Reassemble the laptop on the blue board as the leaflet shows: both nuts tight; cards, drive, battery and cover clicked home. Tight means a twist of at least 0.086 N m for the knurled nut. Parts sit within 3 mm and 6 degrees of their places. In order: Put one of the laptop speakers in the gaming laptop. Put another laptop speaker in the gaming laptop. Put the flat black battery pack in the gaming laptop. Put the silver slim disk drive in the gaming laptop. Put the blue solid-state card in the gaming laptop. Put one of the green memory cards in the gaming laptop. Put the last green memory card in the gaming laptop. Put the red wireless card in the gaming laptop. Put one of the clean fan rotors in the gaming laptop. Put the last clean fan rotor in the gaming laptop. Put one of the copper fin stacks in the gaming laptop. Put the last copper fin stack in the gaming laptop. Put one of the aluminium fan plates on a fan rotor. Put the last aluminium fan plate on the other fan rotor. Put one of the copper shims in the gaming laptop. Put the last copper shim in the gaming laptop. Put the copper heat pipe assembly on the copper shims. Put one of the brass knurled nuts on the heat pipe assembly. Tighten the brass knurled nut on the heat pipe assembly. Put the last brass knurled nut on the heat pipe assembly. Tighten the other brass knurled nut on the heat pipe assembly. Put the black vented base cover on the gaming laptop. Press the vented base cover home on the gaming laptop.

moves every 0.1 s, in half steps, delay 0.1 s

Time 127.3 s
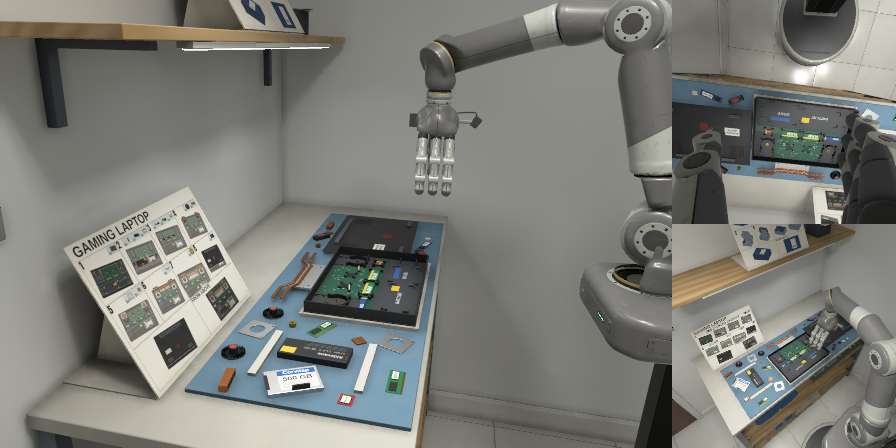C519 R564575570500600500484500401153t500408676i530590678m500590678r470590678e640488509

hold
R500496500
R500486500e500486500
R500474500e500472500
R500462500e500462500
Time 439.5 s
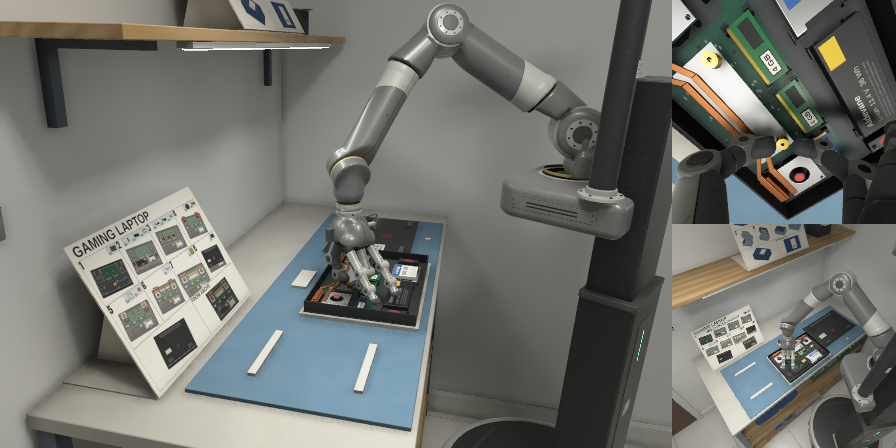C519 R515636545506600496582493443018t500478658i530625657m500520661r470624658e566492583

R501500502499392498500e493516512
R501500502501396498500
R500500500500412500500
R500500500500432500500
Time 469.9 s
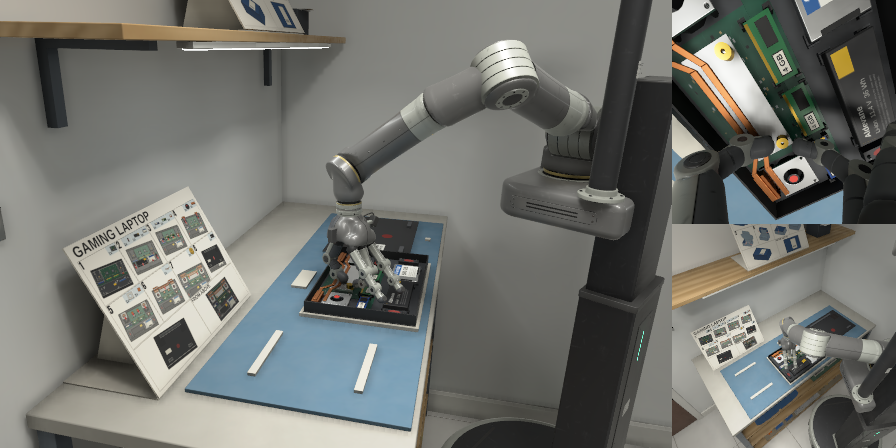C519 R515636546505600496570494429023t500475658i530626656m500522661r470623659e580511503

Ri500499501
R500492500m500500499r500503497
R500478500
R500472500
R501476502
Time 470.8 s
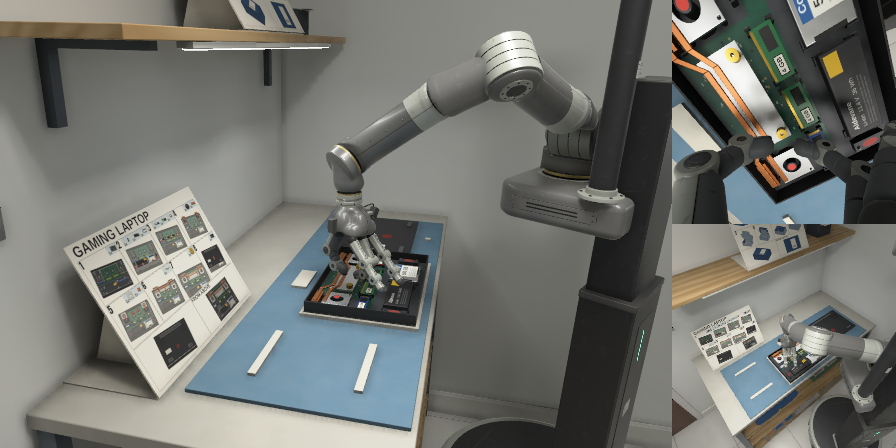C519 R515630546505600496570494429023t500476658i530625657m500522660r470622659e581507503

R500500500
hold
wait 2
R499500525499496498500
R499500554499492498500
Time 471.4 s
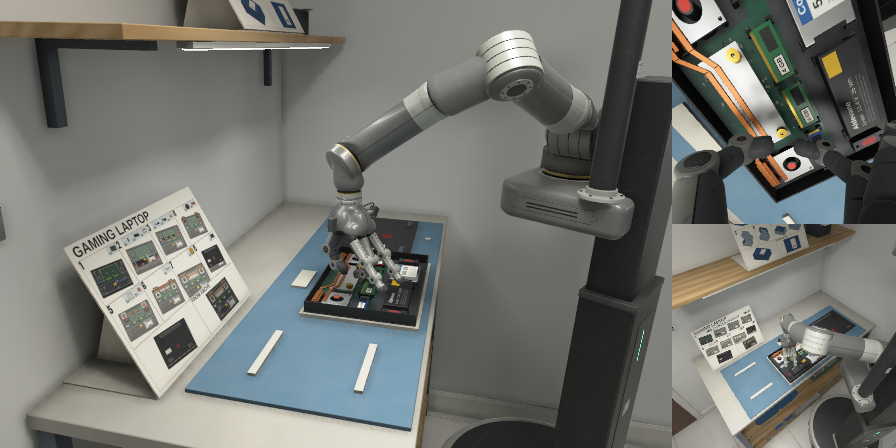C519 R515630549506600496572493431023t500476658i530625657m500522660r470622659e580507504

R497500584497488497500
R498500602497486497500
R497500613499484496500
R496500618499484496500
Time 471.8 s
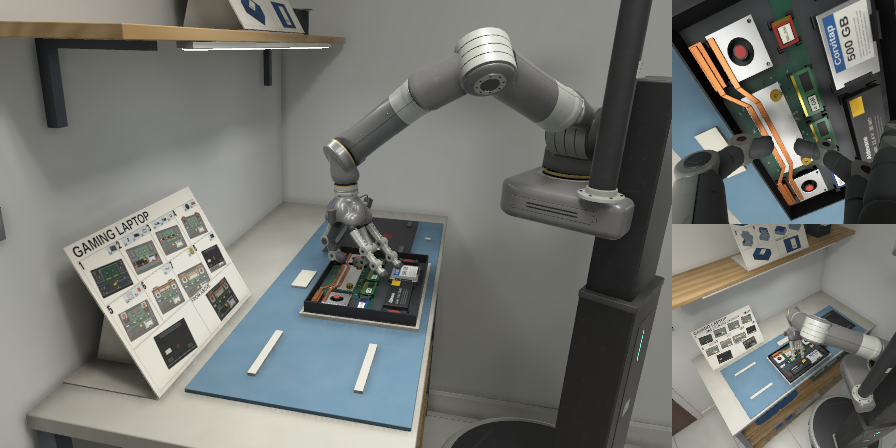C519 R515630569508600495578490438023t500476658i530625657m500522660r470622659e571506518

R496500618497484497500
R496500618497484497500
R496500618499484496500
R496502618499484496500
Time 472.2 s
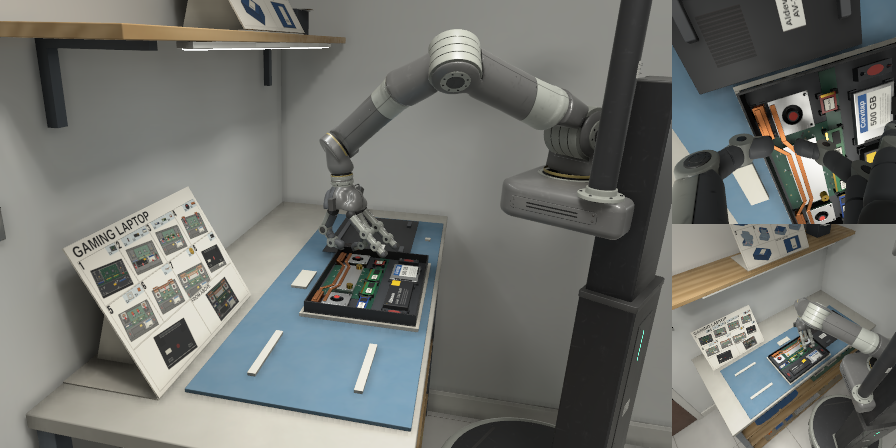C519 R514630595512599494585487449023t500476658i530625657m500522660r470622659e561508537

R496502618499484496500
R497500620499482498500
R496500618499482498500
R498500615499484496500
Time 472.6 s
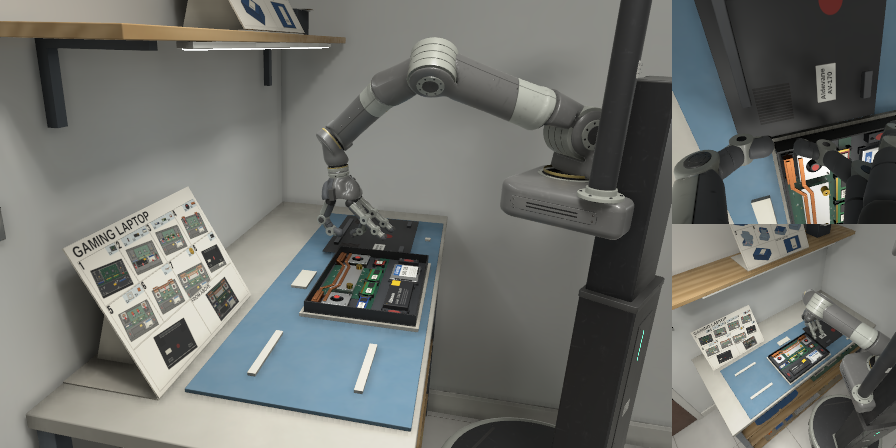C519 R514630621516599495591483461023t500476658i530625657m500522660r470622659e555512557

R496500616499484496500
R496502618498484499500
R498502609498486499500
R499504596499488498500
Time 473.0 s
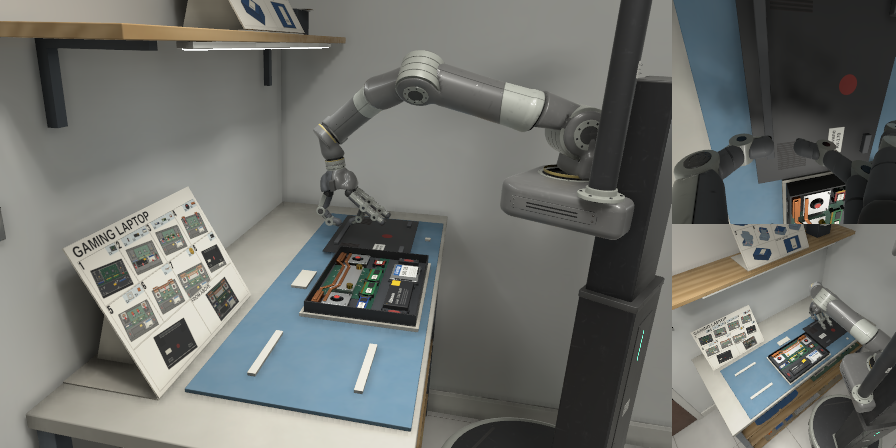C519 R514630647519598495594480473023t500476658i530625657m500522660r470622659e553519578

R497512568500490500500
R498520542500494500500
R500522521
R500518506
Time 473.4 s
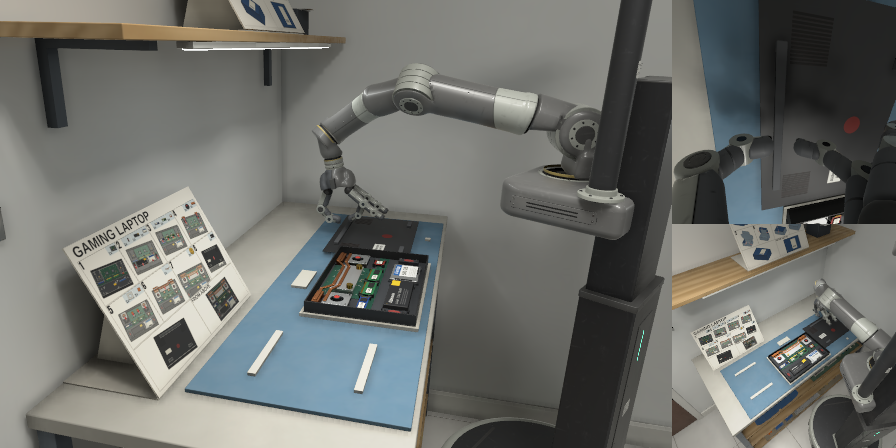C519 R514634658521598495595479478023t500476658i530625657m500522660r470622659e553526589

R500512500
R500508500
hold
hold
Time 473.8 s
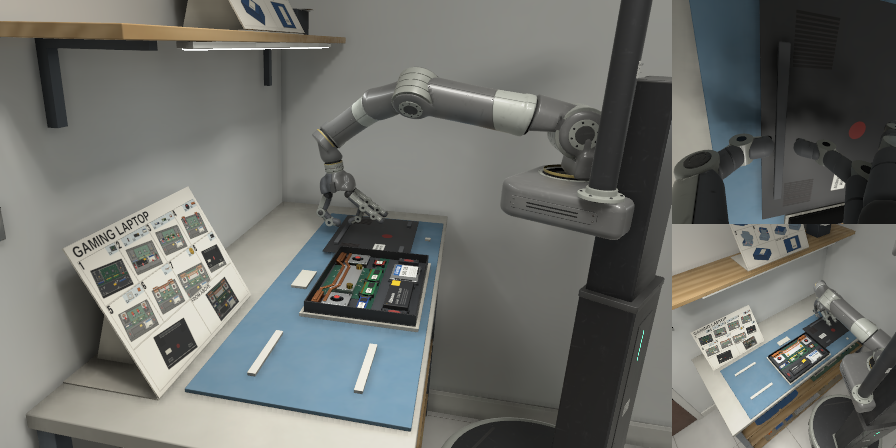C519 R514636658521598495595479477023t500476658i530625657m500522660r470622659e553527589

hold
hold
R500500500500498500500
hold
hold
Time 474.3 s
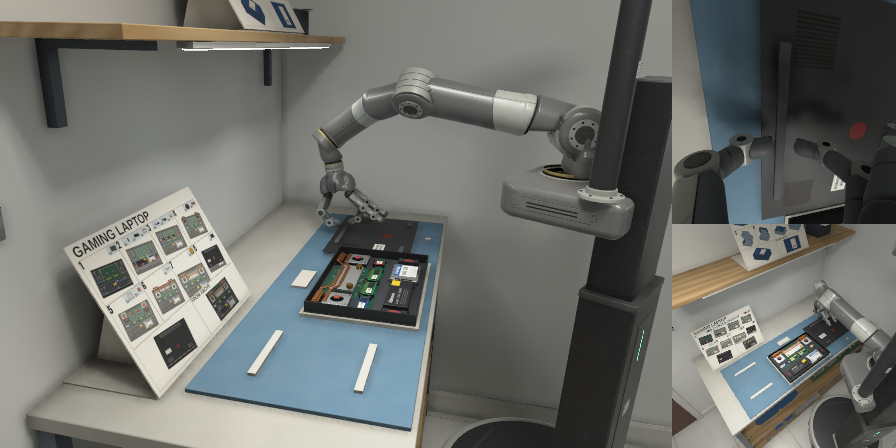C519 R514636658521598495595479478023t500476658i530625657m500522660r470622659e553527589

R499502498
R501506496501500502500
R501510496
R499512498
R500514500
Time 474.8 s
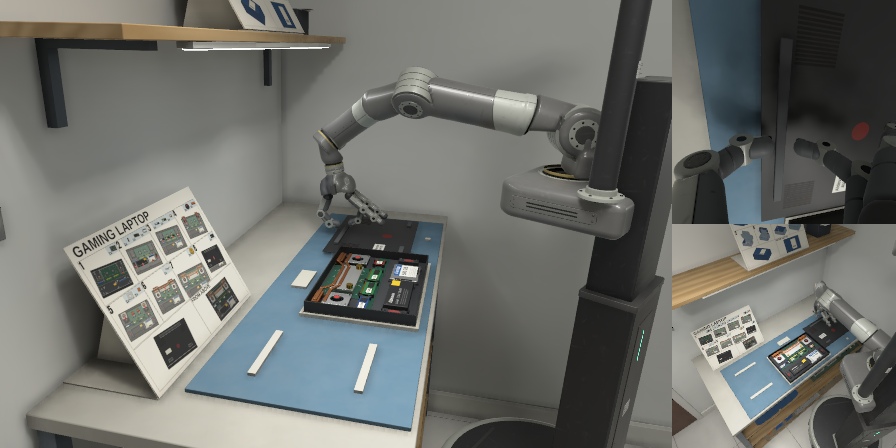C519 R514638657520598496596480478023t500476658i530625657m500522660r470622659e553528588

R501514502
hold
hold
hold
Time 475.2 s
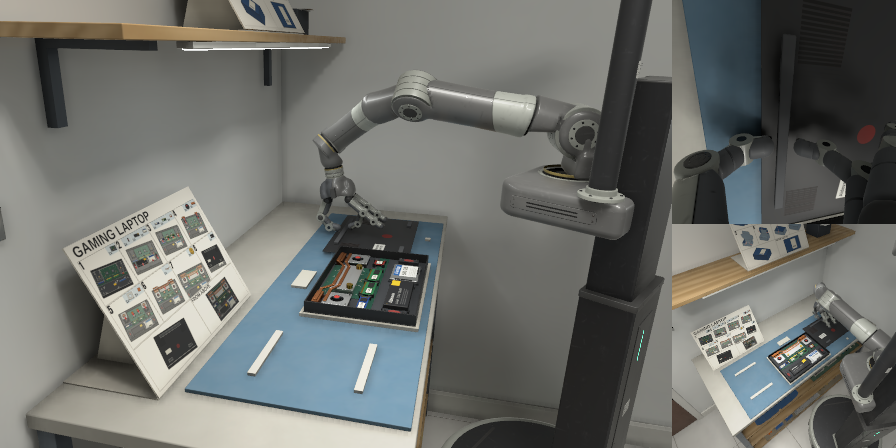C519 R514640657520598496595480478023t500476658i530625657m500522660r470622659e553529589

Rt500505500m500496501r500502498
hold
Rm500495500
Rt500504500m500495500r500503497
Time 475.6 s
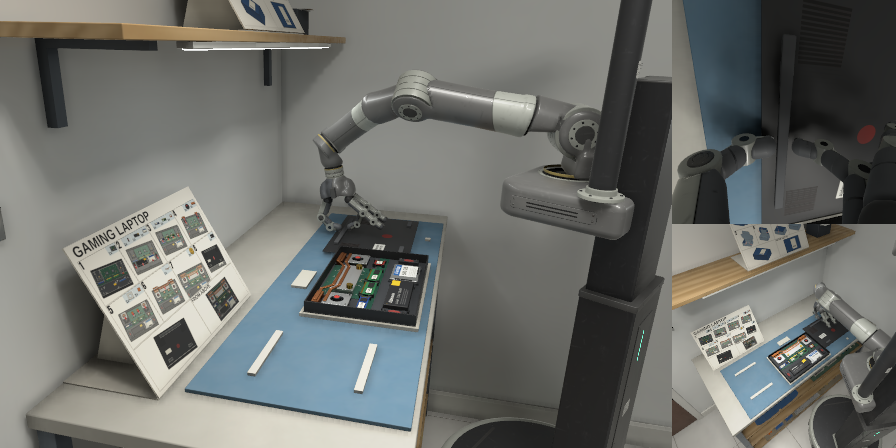C519 R514640657520598496595480478016t500480658i530625657m500518660r470621660e553529589

Rt500503500m500494500
Rt500503500m500495500
Rt500504500m500495500
Rt500504499m500495499
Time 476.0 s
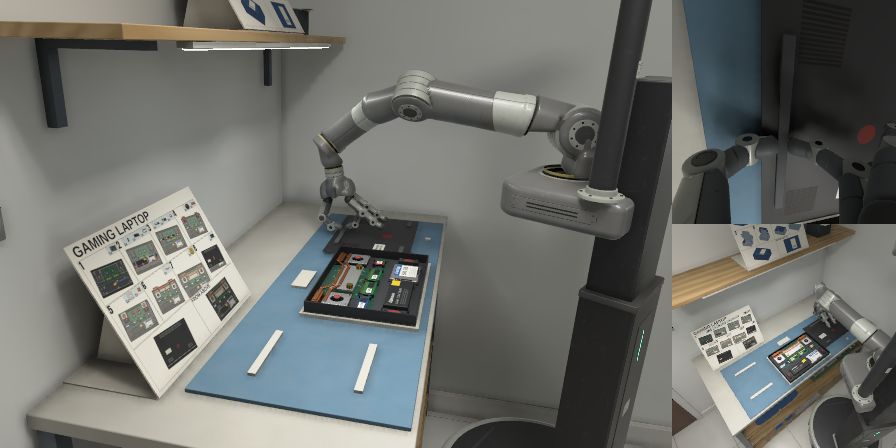C519 R514640657520598496595480478007t500483659i530625657m500513661r470621660e553529589

Rt500500499m500499499
Rt500509493i500498502m500483489r500502498
Rt500519486i500494505m500469476r500498501
Rt500526480i500491508m500461465r500495504
Ri500491507r500493505
Rt500527480i500492506m500460464r500495504
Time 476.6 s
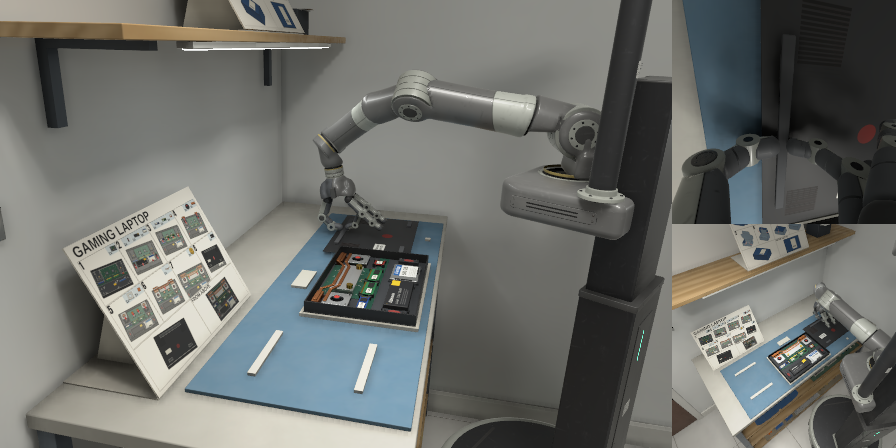C519 R514640657520598496595480478007t500483658i530619662m500513661r470614666e553529589

Ri500492506r500497502
Ri500492505r500499500
Ri500492505m500459463
hold
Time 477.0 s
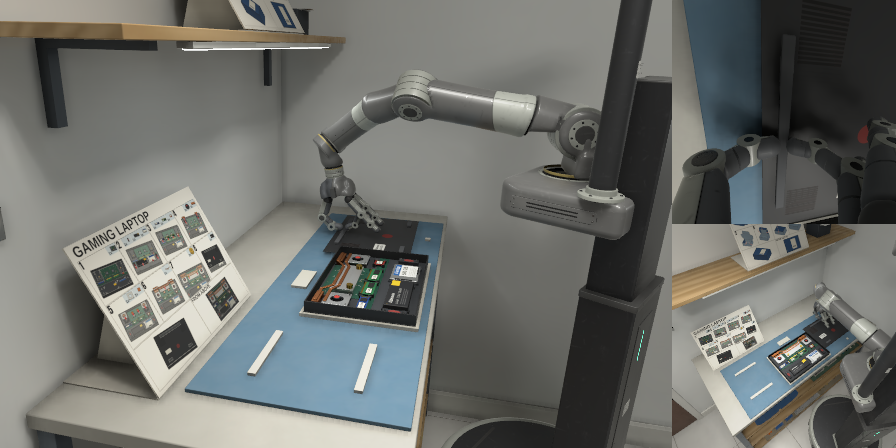C519 R514640657520598496596480478006t500484659i530609669m500513661r470606672e553529588

Ri500493504r500503498
hold
hold
Ri500496502
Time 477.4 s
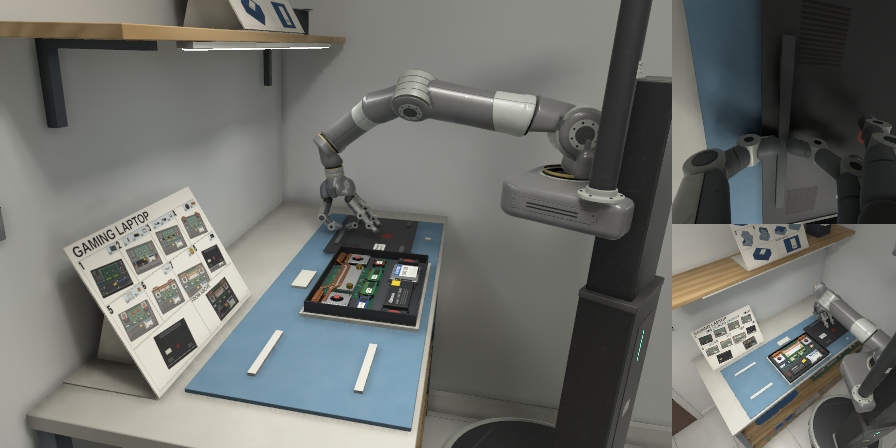C519 R514640657520598496595480478006t500483659i530601674m500513661r470604673e553529588

hold
hold
Ri500498501
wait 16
R500498500
hold
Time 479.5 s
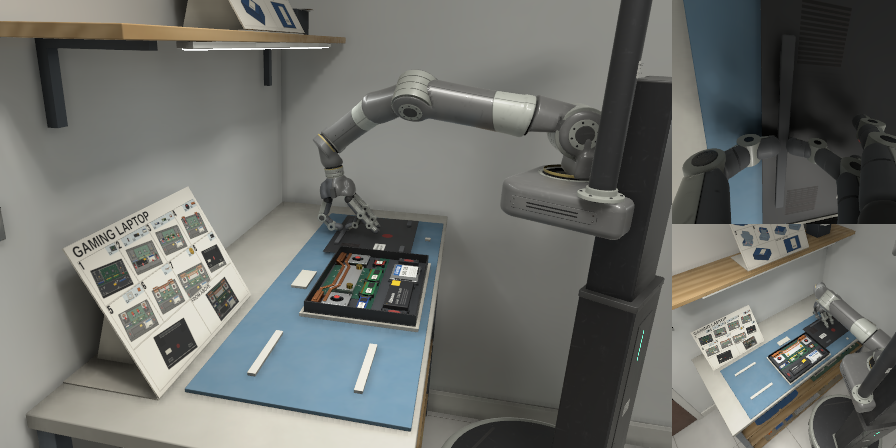C519 R514640657520598496595480478006t500483659i530598675m500513662r470604673e553529588

hold
hold
hold
Ri500499500m500459461
hold
hold
Rt500526480i500498501
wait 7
R502498499
hold
R500498500
hold
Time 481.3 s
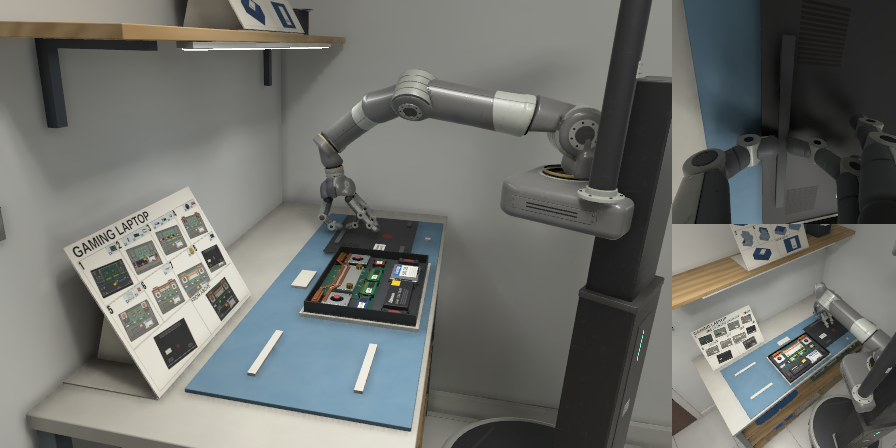C519 R514640657520598496596480478006t500483659i530595677m500513662r470604673e553528588

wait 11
R500496500
hold
hold
hold
hold
hold
Rt500526481m500459460
hold
hold
hold
hold
hold
R500498500497500488500
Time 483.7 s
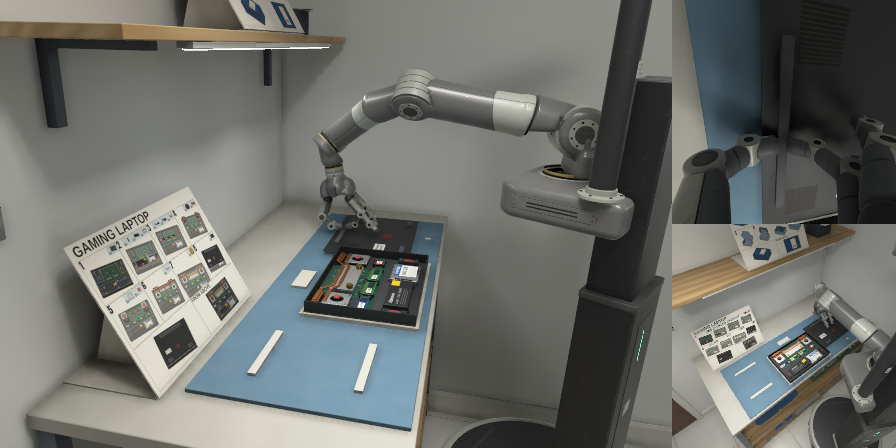C519 R514639657519598496596480478006t500483659i530595677m500512662r470604673e553528588

R498496501496500480500
R498498501495500476500
R498496501496500478500m500459458
R500490500496500487500
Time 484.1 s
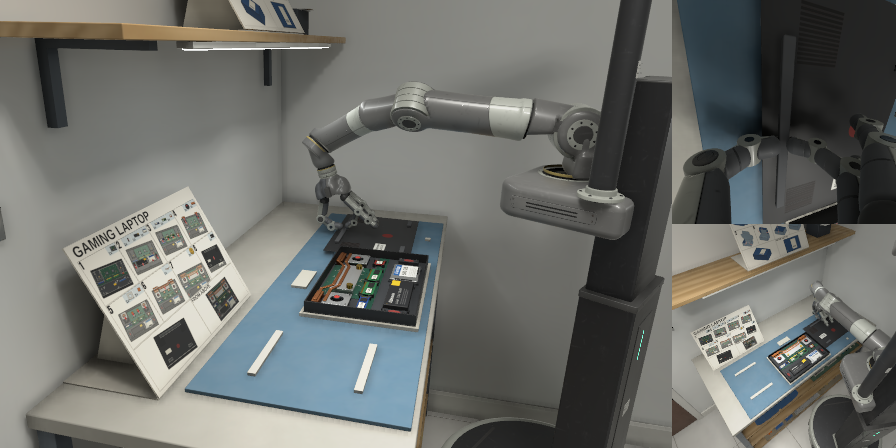C519 R513639657534594493591465479006t500484658i530595677m500513663r470604673e553539595

R500482500t500525482m500458456
R502478499
R502478499
R500478500
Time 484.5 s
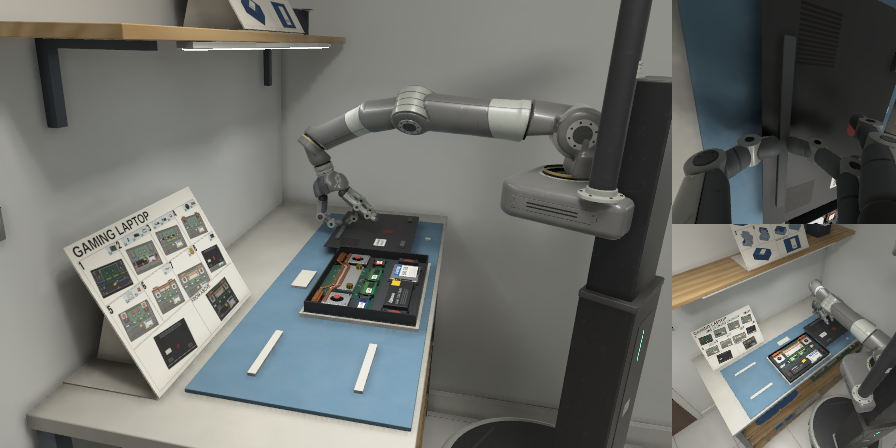C519 R514635657536593492591463479006t500484659i530595677m500513663r470604673e554537596

R500478500
R500478500
R500480500
R502484499
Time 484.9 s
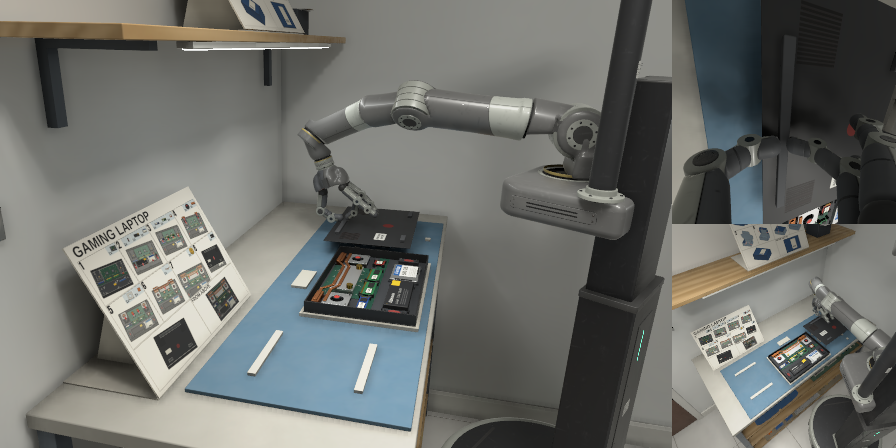C519 R513630657536593492591463479006t500484659i530595677m500513663r470604673e554535595

R502490499
R502494499t500524483m500458455
hold
R500498500
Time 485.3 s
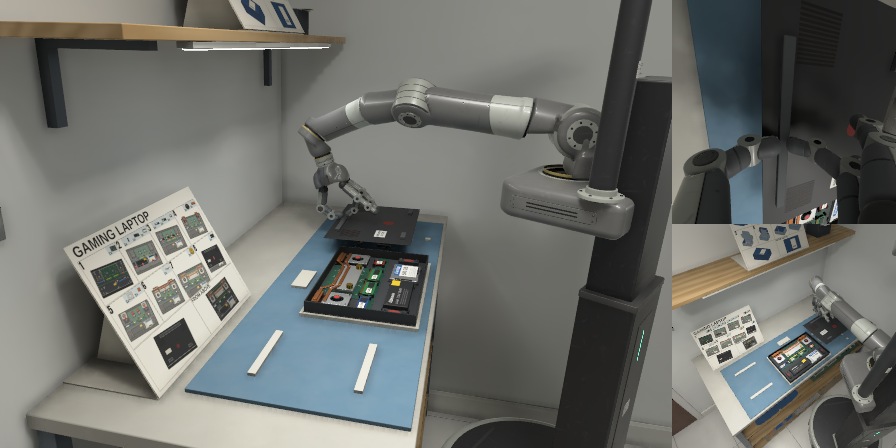C519 R513629657536593492591463479006t500484659i530595677m500513663r470605673e554534595

hold
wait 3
R502492477
R502488449t500524484m500458454
R498488421e489468426
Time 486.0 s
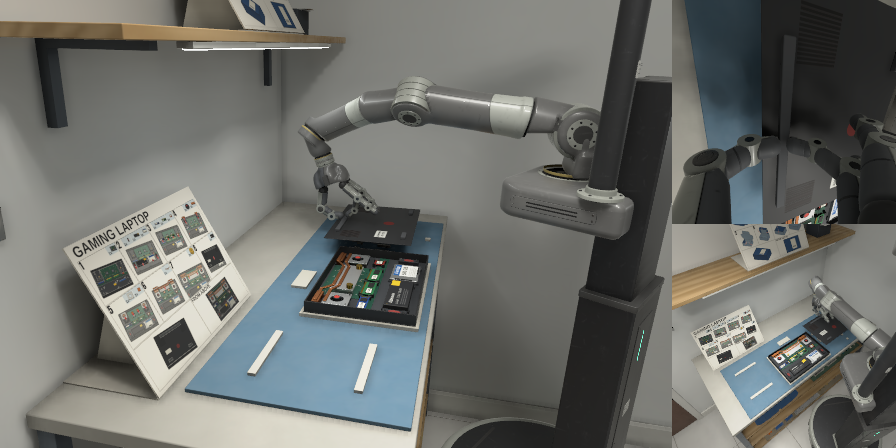C519 R514628652536593492591463479006t500484659i530595677m500513663r470605673e553530590

R500494404e491470411
R499498396
R501498394
R501498394499502498500
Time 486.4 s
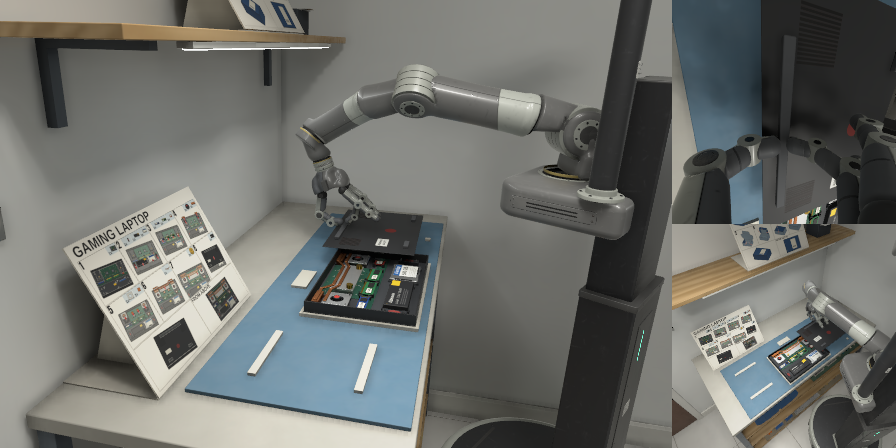C519 R513628630535593492591464479006t500484659i530595677m500513663r470605672e551523570

R501498394
R501498394m500458453
R501498396
R501498396
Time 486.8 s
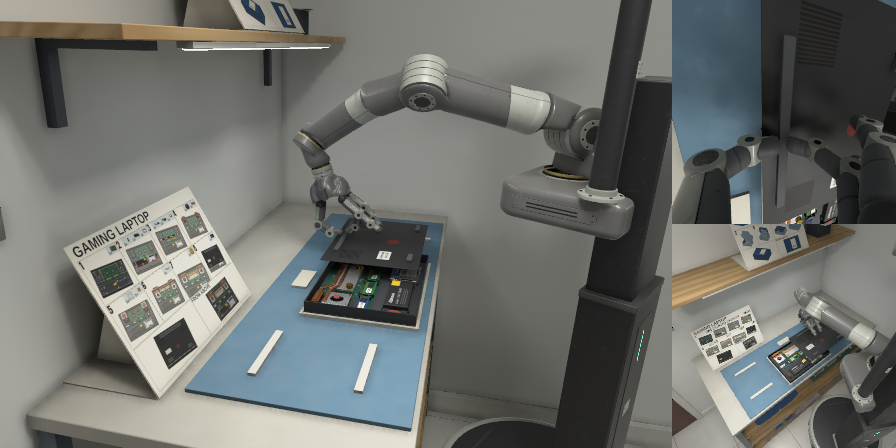C519 R513628606535593492591464478006t500484659i530595677m500513663r470605672e553518553

R499498396
R499498394
R501500396
R502498398
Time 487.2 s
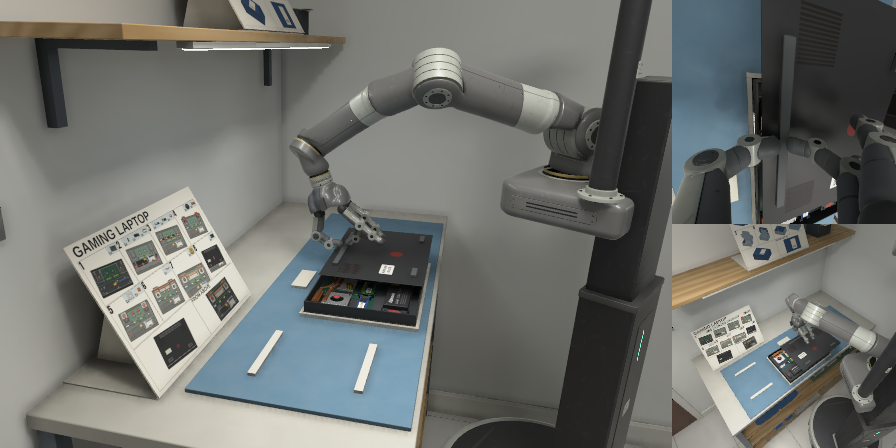C519 R512628583535593492591464478006t500484659i530595677m500513663r470605672e558515538

R501498402499502498500
R500498421t500524485m500458452
R500498444
R500500465
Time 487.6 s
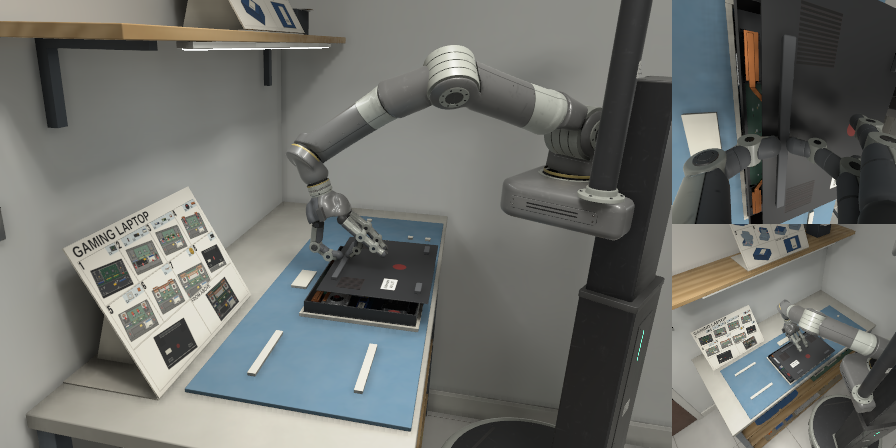C519 R512628564535593492590464478006t500484659i530595677m500513663r470605672e562514528

R500500477
R501502487
R501504496
hold
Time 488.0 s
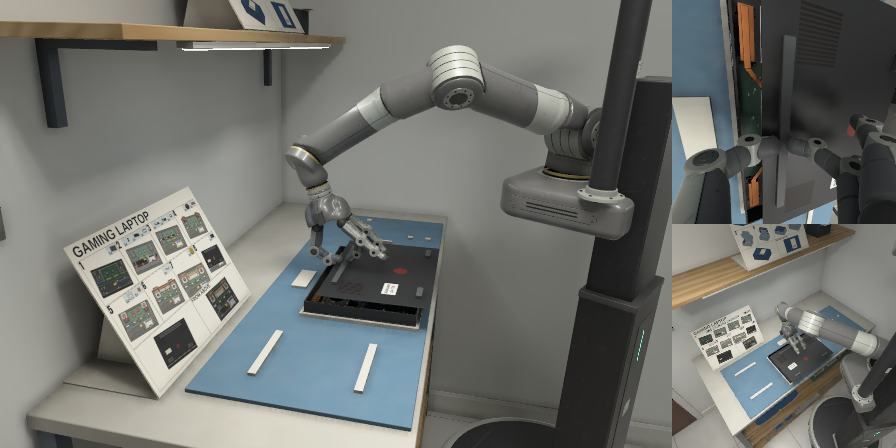C519 R512629562535593492590464478006t500484659i530595677m500513663r470605672e562515526

hold
Rt500523486m500458451
hold
R500498500
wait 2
R490500503
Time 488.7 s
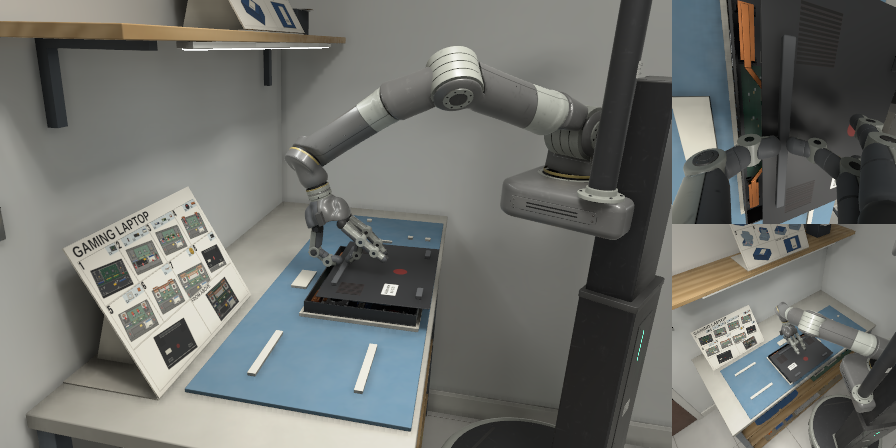C519 R512629562535593492590464478006t500484659i530595677m500513663r470605672e562515526

R479502506
R473504508500500500500
R475504507
R484504503m500459450
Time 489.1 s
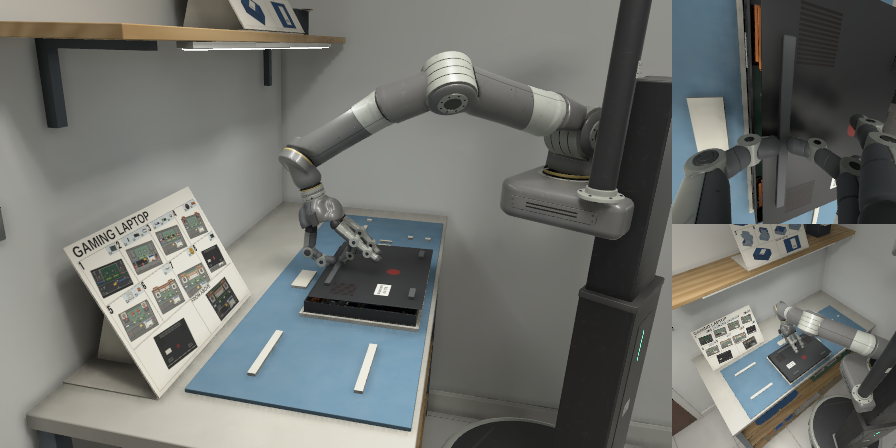C519 R506630563535593492591464478006t500484659i530595677m500513663r470605672e560518529

R490506503498500501500
R494506502499498502500
R499504502501500502500
R502502499501500504500
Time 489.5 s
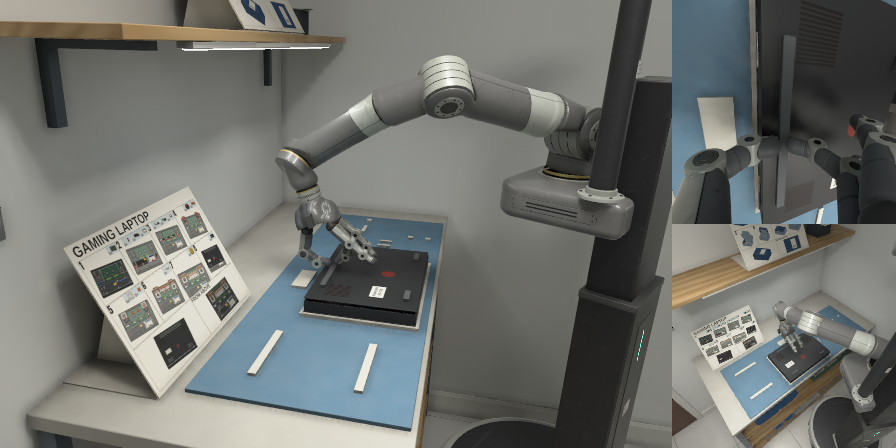C519 R505631563534594492591465478006t500484659i530595677m500513663r470605672e559519530

R502502499502500506500
R502502499503500512500
R502502501504500513500
R502498499502500508500
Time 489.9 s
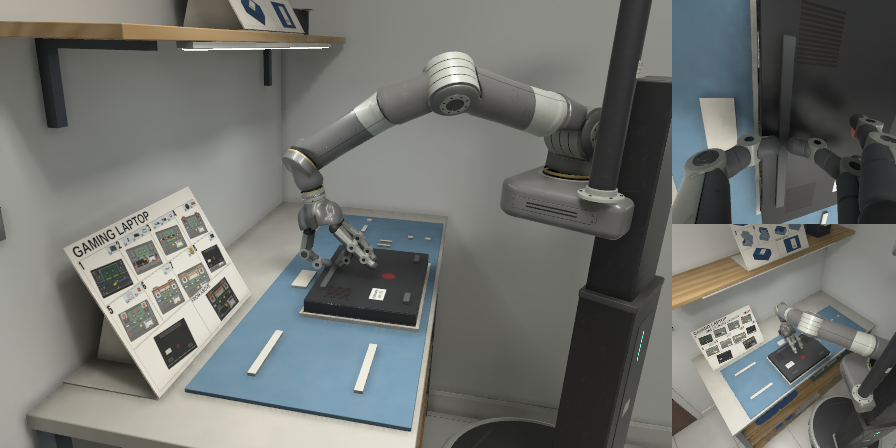C519 R505632563526596494594473477006t500484659i530595677m500513662r470605672e562516526

R500498500501500502500
hold
hold
hold
R500500500500500500500t500513494m500473478r500502499
